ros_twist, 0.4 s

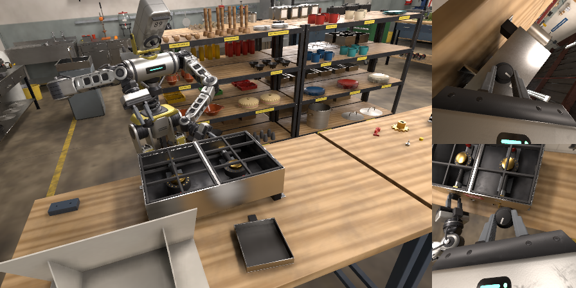R 496 -259 257, 57 5 -82, 9 -100 0, 32. L 628 -5 88, 94 20 -28, 17 45 88, 32. Base. Camera 1458 -628 689, -70 52 -50, 62 78 -6

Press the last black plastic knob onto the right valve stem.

right_twist: {linear: {x: 0.000, y: 0.000, z: 0.000}, angular: {x: 0.00, y: 0.00, z: 0.00}}
right_gripper: {position: 0.022}
left_twist: {linear: {x: 0.021, y: -0.008, z: -0.001}, angular: {x: 0.01, y: -0.01, z: 0.00}}
left_gripper: {position: 0.000}
cmd_vel: {linear: {x: -0.001, y: 0.000}, angular: {z: 0.001}}
